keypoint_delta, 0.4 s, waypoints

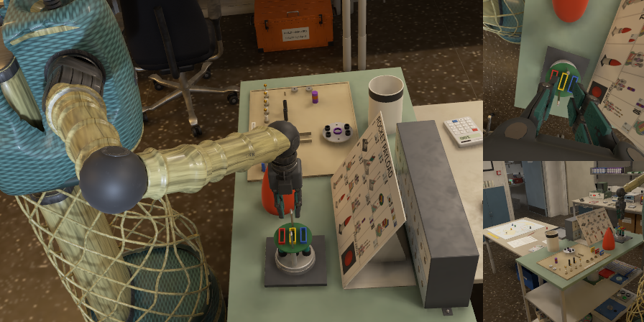R -25 1125 1055, 0 100 0, 100 0 -6, 28. Base. Camera 1349, -9 67 74, 99 13 0

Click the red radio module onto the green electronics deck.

R493449632499499500499500500 B500500500
